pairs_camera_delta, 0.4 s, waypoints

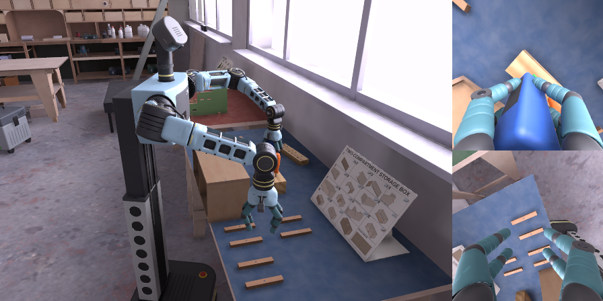R 105 219 981, 1 90 43, -99 -6 14, 50, tips 19 -34 131, 19 33 131, -19 33 131, -19 -33 131. L 224 14 1656, -3 89 45, 83 28 -49, 15, tips 21 14 128, 19 -17 130, -19 -16 130, -19 16 129. Base. Camera 1735, -1 -90 -43

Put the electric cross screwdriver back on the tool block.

R: position x=+0 y=+0 z=+0 rotation rx=+0.1 ry=+0.0 rz=+0.0 grip=+1 thumb thumb_x=+0 thumb_y=+0 thumb_z=+0 index index_x=+0 index_y=+0 index_z=+0 middle middle_x=+0 middle_y=+0 middle_z=+0 ring ring_x=+0 ring_y=-1 ring_z=+0 | L: position x=-1 y=+6 z=+3 rotation rx=-0.1 ry=+0.1 rz=-0.2 grip=-14 thumb thumb_x=-3 thumb_y=-37 thumb_z=-28 index index_x=+1 index_y=+52 index_z=-54 middle middle_x=+1 middle_y=+51 middle_z=-54 ring ring_x=+1 ring_y=-51 ring_z=-53 | base forward=+0 left=+0 turn_left=+0.0
